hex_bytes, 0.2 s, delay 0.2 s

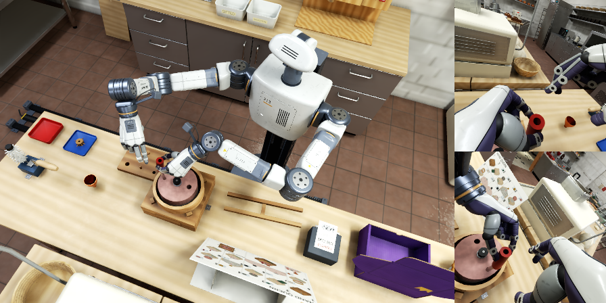R -265 934 579, -1 100 0, 24 0 -97, 67, tips 15 10 124, 23 100 126, 6 85 125, -10 40 66, -21 40 59. L -204 992 550, -74 60 30, 36 -3 93, 14, tips 16 -23 124, 16 -59 125, 6 -45 63, -10 -43 56, -22 -42 51. Base. Camera 2134, 3 85 52, 100 -4 0

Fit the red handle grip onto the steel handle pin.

80080080080080080062380081F8008008008008007D8800800800800800800800804803806800800800FFF800800800800800800800800800800800800800800800800800800
